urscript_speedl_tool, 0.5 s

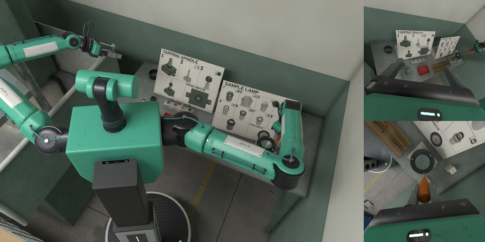R 468 1192 778, 1 100 -1, 83 0 55, 25. L -334 938 1098, 76 58 31, 53 -27 -80, 110. Base. Camera 2283, -1 81 59, 100 1 0

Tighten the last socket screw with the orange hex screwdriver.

speedl(in_tool([0.002, -0.002, 0.000, 0.00, 0.01, -2.06]), a=5) # right
rq_move(255) # right
speedl(in_tool([0.000, 0.000, 0.000, 0.00, 0.00, 0.00]), a=5) # left
rq_move(0) # left
set_base([0.000, 0.000, 0.000])
